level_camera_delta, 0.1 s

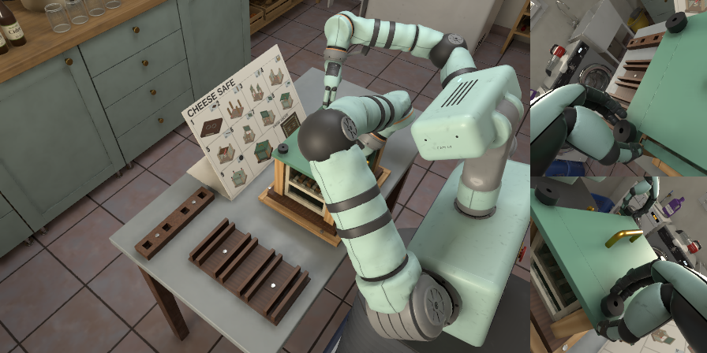R 186 708 896, 0 100 0, -32 0 -95, 35, tips 12 16 104, 20 63 105, 5 63 106. L 178 707 609, 0 100 0, 89 0 45, 35, tips 14 -15 105, 20 -63 105, 5 -63 105. Base. Camera 917, 0 76 65, 100 0 0

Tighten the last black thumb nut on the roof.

R499499498500474499501t501500500i500500500m500500500 L500499500500474500499t499499500i500500500m500500500 B500500500
